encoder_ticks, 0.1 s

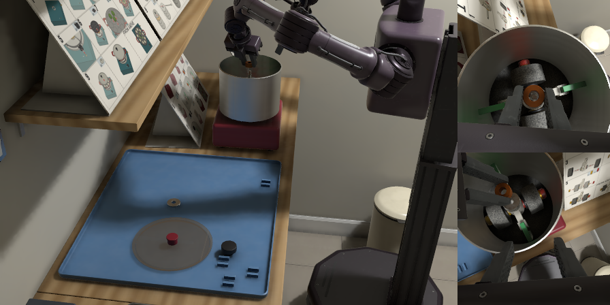R joints 149 14 -109 112 -71 30 14, 435 -16 337, 37 -5 -93, -15 -99 -1, 52. L joints 122 29 -113 86 -52 46 -112, 539 19 284, -6 -52 -85, -99 10 1, 27. Torso joints 754. Base. Camera 12 1691 1008, 29 -80 -52, -94 -34 1
3742,2204,805,3317,1245,2391,2207,52,3433,2374,762,3030,1453,2567,770,27,754,0,0,2048

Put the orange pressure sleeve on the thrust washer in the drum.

3743,2204,805,3317,1244,2391,2207,52,3430,2377,763,3036,1455,2562,772,0,754,0,0,2048
